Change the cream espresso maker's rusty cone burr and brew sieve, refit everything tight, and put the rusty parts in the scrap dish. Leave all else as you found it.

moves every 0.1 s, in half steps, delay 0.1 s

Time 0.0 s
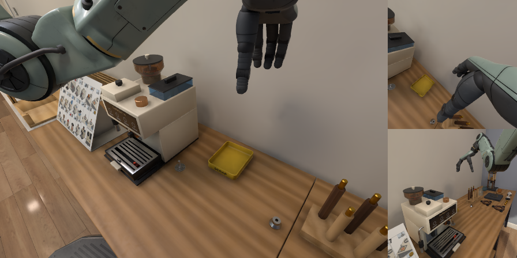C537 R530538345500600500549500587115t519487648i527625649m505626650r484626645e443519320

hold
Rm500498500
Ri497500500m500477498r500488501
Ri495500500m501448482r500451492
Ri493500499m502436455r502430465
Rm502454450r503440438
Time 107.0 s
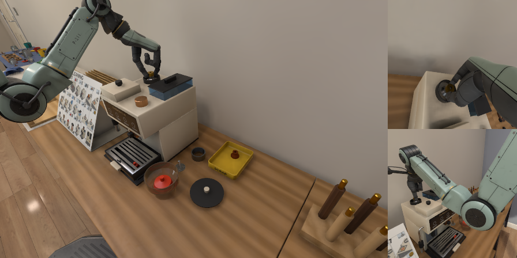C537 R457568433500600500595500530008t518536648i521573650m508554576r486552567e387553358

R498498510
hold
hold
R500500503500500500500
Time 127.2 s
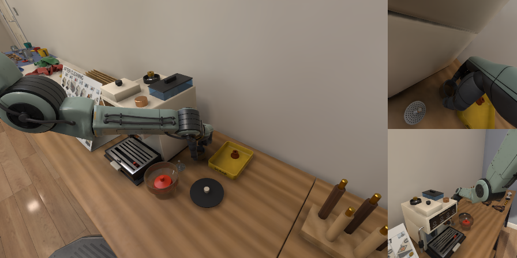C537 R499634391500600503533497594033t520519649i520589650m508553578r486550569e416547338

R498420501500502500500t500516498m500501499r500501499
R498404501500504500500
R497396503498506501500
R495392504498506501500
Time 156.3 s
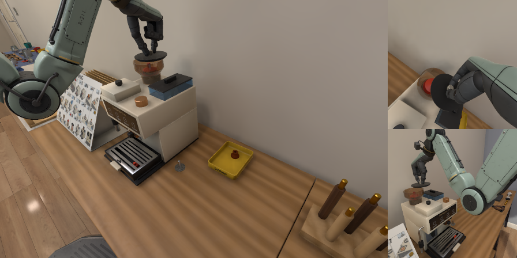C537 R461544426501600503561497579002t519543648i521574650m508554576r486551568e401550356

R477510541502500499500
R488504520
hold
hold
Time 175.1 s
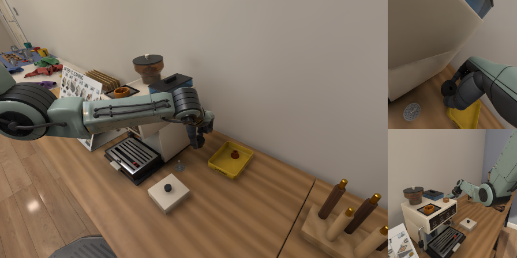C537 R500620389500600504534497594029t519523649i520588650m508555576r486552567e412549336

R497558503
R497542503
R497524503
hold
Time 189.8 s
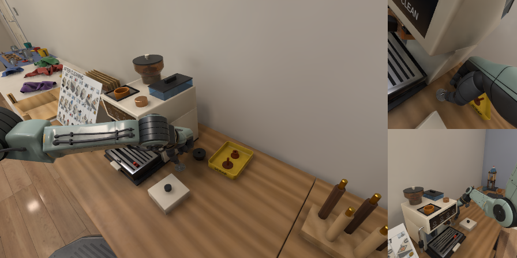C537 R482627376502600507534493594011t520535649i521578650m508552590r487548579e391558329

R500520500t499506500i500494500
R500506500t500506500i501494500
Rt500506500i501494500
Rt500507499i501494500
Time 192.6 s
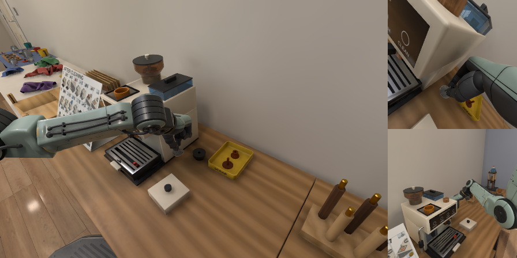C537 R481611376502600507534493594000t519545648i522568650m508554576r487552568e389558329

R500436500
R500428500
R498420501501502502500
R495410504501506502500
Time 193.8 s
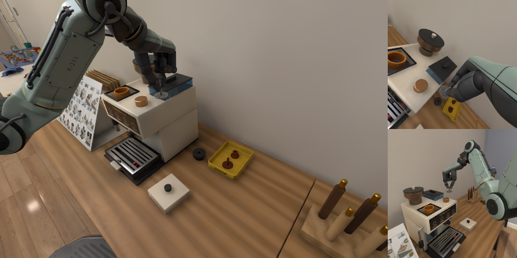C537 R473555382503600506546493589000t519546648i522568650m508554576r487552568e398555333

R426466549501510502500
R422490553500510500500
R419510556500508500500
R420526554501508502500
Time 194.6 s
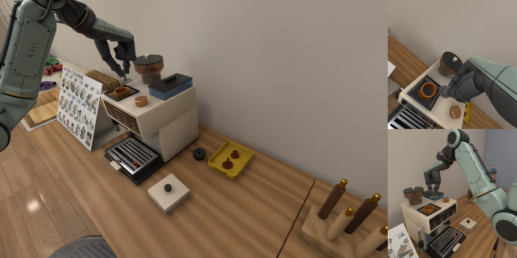C537 R441555404504600506558493581000t519546648i522568650m508554576r487552568e377560335

R468528522500502500500
R485514510
hold
R500500500
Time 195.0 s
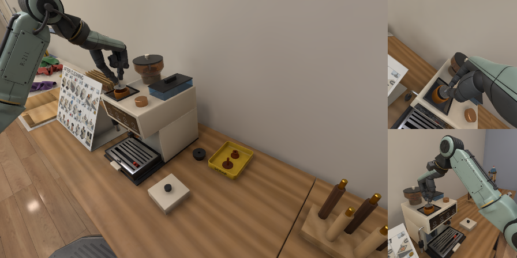C537 R433561409504600505560493580000t519546648i522568650m508554576r487552568e371561331

hold
R500500500
R501502502
R504504502
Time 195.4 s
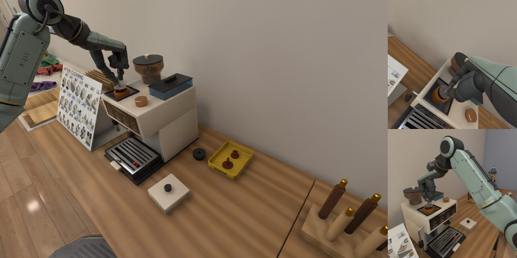C537 R433561409504600506559493580000t519546648i522568650m508554576r487552568e370561331

R503506500
R500508500
R500510500
R500510500
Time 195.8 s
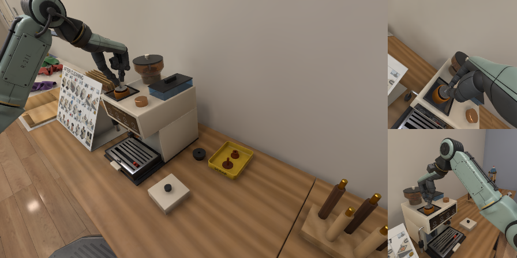C537 R434563409504600506559493580000t519546648i522568650m508554576r487552568e370561330

R500510500
R500512500
R500512500
R500510500
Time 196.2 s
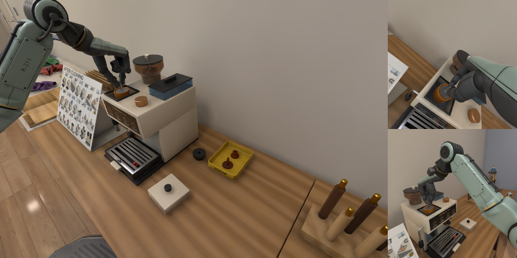C537 R434565409504600506559493580000t519546648i522568650m508554576r487552568e369561329

R500508500
R500510500
R500510500
R500510500
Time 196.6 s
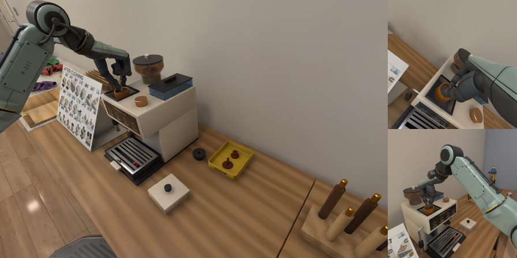C537 R434568409504600506559493580000t519546648i522568650m508554576r487552568e368561328

R500510500
R499510498
R499510498
R500510500
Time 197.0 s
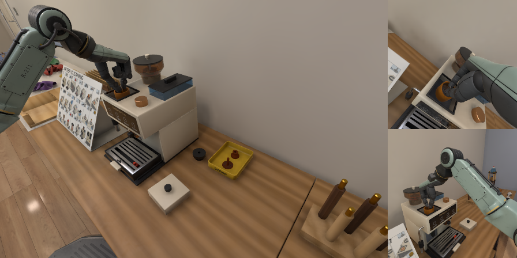C537 R433570409504600506559493580000t519546648i522568650m508554576r487552568e367561327

hold
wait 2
R500500500t501506498i501493498
R500502500t500501500i500499500
Rt500499500i500501500
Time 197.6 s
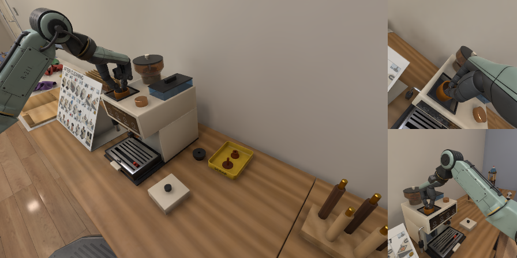C537 R434571409504600506559493580000t519545649i522568650m508554576r487552568e366561326

R500494500
R500476500t500499500i500501500
R500458497i500501500
R504450489t500495500i499505500m500500501r500500501
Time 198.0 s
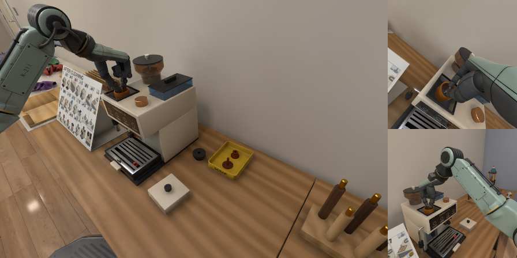C537 R434568409504600506559493580000t519543649i522570650m508554576r487552568e367561327

R511452475500498500500t501491500i499508500m500501504r500498505
R524452454500496500500t501489500i499511500m500498508r500497508
R535454433498496501500t500489500i498511500m500498509r500497508
R549462425498494501500t500489500i499511500r500499506
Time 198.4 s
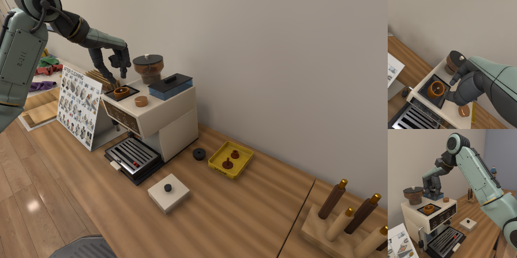C537 R437557401504600507558492581013t520534649i521579650m508553582r487549574e371561331

R560476425498494501500t500488500i499511500r500500504
R572488431498494501500t500488500i500511500m499500503
R580500437497494500500t500488500i500511500
R586514450497494500500t500489500i500511500m500500503r500500501
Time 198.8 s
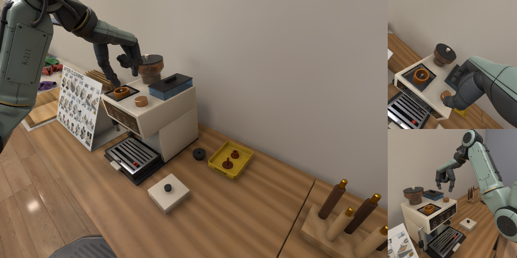C537 R449552387503600507555493584031t519521649i520591650m508552587r487549579e380560332

R589526466497492500500t500491500i500509500
R589540482497492500500t500494500m500500501
R586550493497492500500
R580560505499492498500
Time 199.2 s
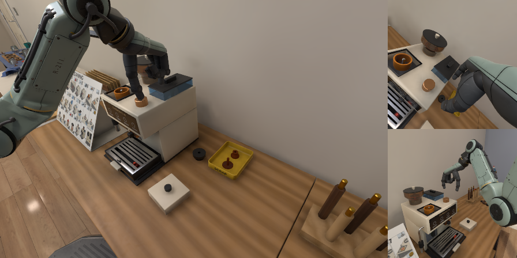C537 R468558379502600506549494587049t519510649i520603650m508552589r487549580e392557332

R574568513499494498500
R565578518499494498500
R558582522500492497500
R551586523500492497500
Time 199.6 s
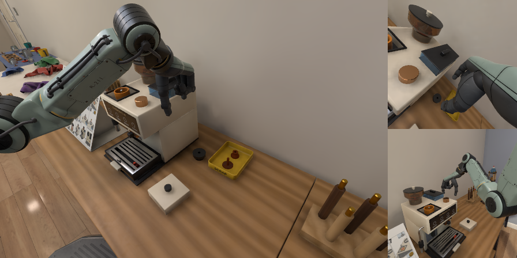C537 R487575382501600504543496590050t519509649i520604650m508552589r487549580e400555333

R543588523499492498500
R536592524499494498500
R532596523500494497500
R524600519500494497500
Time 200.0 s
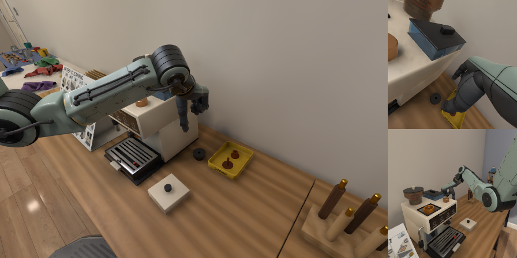C537 R496595386500600504538496592050t519509649i520604650m508552589r487549580e406552335

R519600516500496497500
R512598514499496498500
R508592509499496498500
R502572506
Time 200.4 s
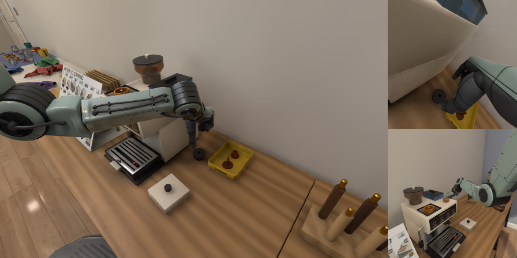C537 R500616389500600504534497594050t519509649i520604650m508552589r487549580e411550336

R498550504
R497526503
hold
hold
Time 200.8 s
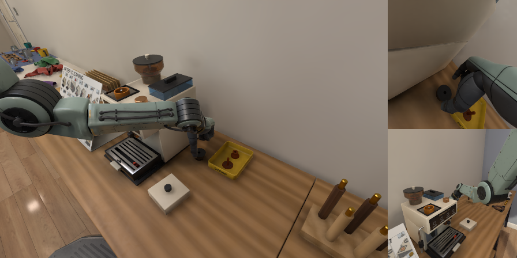C537 R500625389500600504534496594050t519509649i520604650m508552589r487549580e414548337

hold
hold
R498522501t500504500i500498500
R498542501t500506500i500497500
R501544502
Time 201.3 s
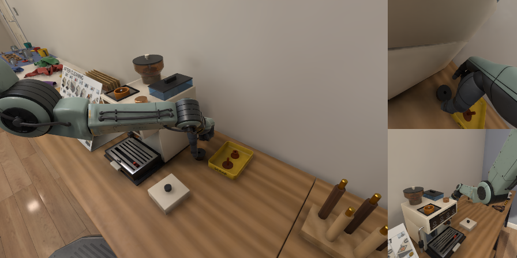C537 R500627390500600504534496594050t519509649i520603650m508552589r487549580e414548337

R503534500t500504500i500497500
R500518500t500504500i500497500
R500504500i500497500
Rt500504500i500496500
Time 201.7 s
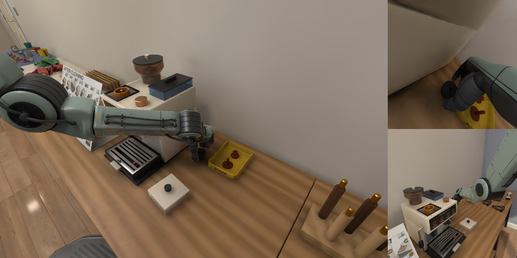C537 R501635390500600504534496594041t519515649i520599650m508552589r487549580e418546338

R499500498500498500500t500504500i500496500
R500502500i500496500
Rt500504500i500495500
Ri500495500
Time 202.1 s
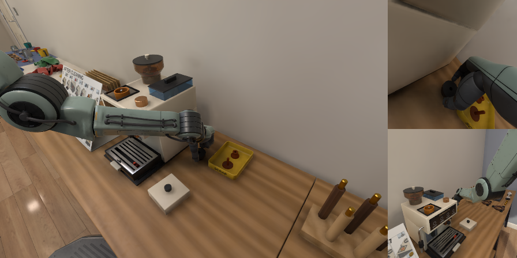C537 R500635390500600504533496594035t519520649i520595650m508552589r487549580e418545338

Rt500504500i500494500
Rt500504500i500494500
Rt500504500i499497500
R500502500t501506499i501493499m500500499r500500499
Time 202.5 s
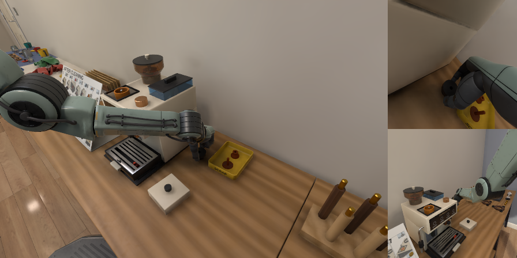C537 R501635390500600504533496594030t519523649i520590651m508552589r487549580e418545338

Rt502513497i502485497m500500496r500500496
Rt502519496i503479495
Rm500500496r500500496
Rt501520496i502480496m500500496r500500497
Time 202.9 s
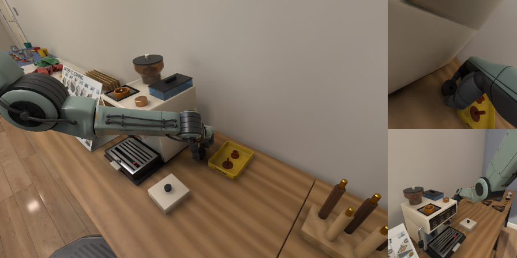C537 R501635390501600504533496594027t520524649i520588650m508552586r487549576e418545338

Rm500500496r500500497
R499498498m500500496r500501497
R500488500
R500476500m500500496r500501497
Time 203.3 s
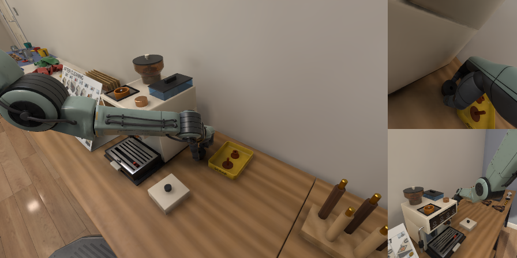C537 R500635390500600504533496594027t520524649i519587650m508553581r487549573e418545338

R500460500
R499446498500502500500m500501497r500501497
R496426498500504500500
R493408495500504500500
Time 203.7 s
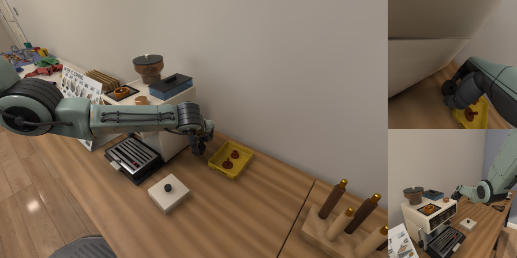C537 R500627390501600504534496594027t520524649i519587650m508553577r487550569e414548337

R489400493500504500500t500520496m500501499r500501499
R488398492500504500500
R484400490500506503500
R480400486500506503500
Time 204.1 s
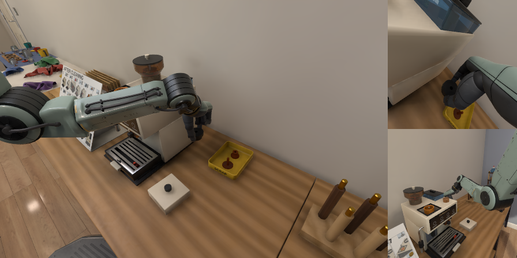C537 R498605388502600504537496593028t519524649i519587650m508554576r487552568e407552336

R476402484500506503500
R470402483498506501500
R463406481498508501500
R458408481501508502500
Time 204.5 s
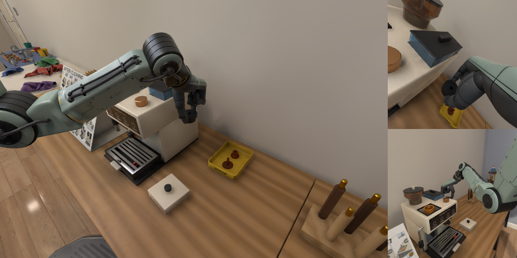C537 R493583385502600504541496591028t519524649i519587650m508554576r487552568e404553334

R452412480501506502500
R445418481500506503500
R435424485500508503500
R426430490500508503500
